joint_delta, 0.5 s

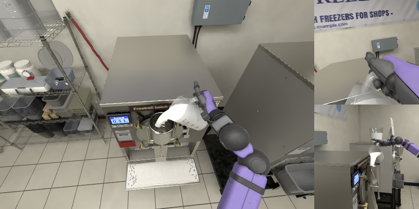R joints 36 38 89 -59 -35 83, 671 -174 1458, 62 58 -53, 79 -50 37, 0, tips 53 100 78, 21 31 62, 5 27 57, -11 25 49, -29 42 73. Torso joints 593. Base. Head -5 48. Camera 278 -7 1875, 67 -6 -74, -9 -100 0

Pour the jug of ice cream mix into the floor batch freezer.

R478522517479446416500t500500500i501501497m499502499r500501498l500501499 B500500500 E500500
